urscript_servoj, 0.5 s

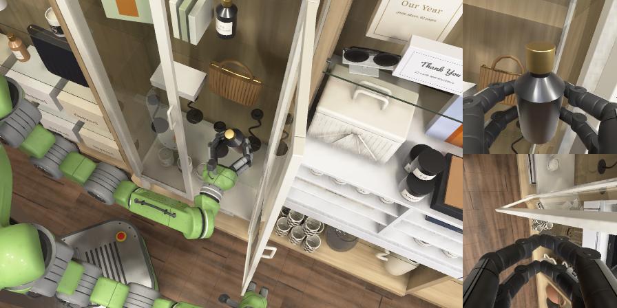R joints 39 12 45 62 155 149 53, 545 -396 939, 34 41 -84, 62 57 53, 0, tips 18 -4 146, 18 6 146, -18 5 146, -18 -5 146. L joints -48 26 48 37 50 113 -47, 622 -29 1184, 70 71 3, 69 -69 20, 43, tips 18 28 146, 18 -30 146, -18 -32 146, -18 30 146. Torso joints 679. Camera 385 -517 2237, 18 39 -90, 93 -36 3
servoj([0.6732, 0.2139, 0.7787, 1.0749, 2.7028, 2.5969, 0.9208]) # right
rq_move(255) # right
set_thumb([0.018, -0.004, 0.146]) # right
set_index([0.018, 0.006, 0.146]) # right
set_middle([-0.018, 0.005, 0.146]) # right
set_ring([-0.018, -0.005, 0.146]) # right
servoj([-0.8368, 0.4486, 0.8409, 0.6522, 0.8745, 1.9724, -0.8174]) # left
rq_move(169) # left
set_thumb([0.018, 0.028, 0.146]) # left
set_index([0.018, -0.030, 0.146]) # left
set_middle([-0.018, -0.032, 0.146]) # left
set_ring([-0.018, 0.030, 0.146]) # left
set_torso([0.679])

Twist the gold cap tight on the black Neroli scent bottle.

servoj([0.5456, 0.7392, 0.4114, 0.6369, 2.6891, 2.4322, 0.7043]) # right
set_thumb([0.018, -0.002, 0.145]) # right
set_index([0.018, 0.003, 0.145]) # right
set_middle([-0.018, 0.002, 0.144]) # right
set_ring([-0.018, -0.002, 0.145]) # right
servoj([-0.8238, 0.5525, 1.0583, 0.6211, 0.9900, 1.9381, -1.0978]) # left
rq_move(198) # left
set_thumb([0.018, -0.003, 0.134]) # left
set_index([0.019, 0.017, 0.122]) # left
set_middle([-0.017, 0.016, 0.122]) # left
set_ring([-0.017, -0.015, 0.125]) # left
